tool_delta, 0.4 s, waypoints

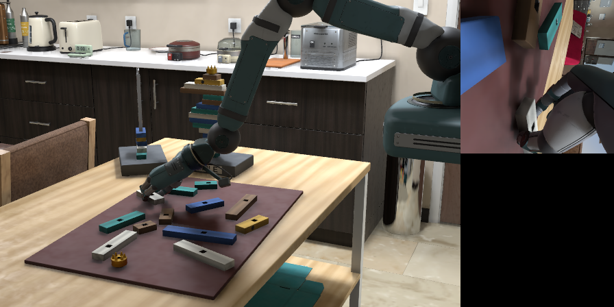R -192 504 1403, -44 70 57, -80 0 -61, 14, tips 15 26 124, 15 66 126, 6 44 74. Base. Camera 526, 0 27 96, 100 1 0

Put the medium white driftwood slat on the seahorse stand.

R484500494501500501486t502522494i503480493m500500495 B500500500
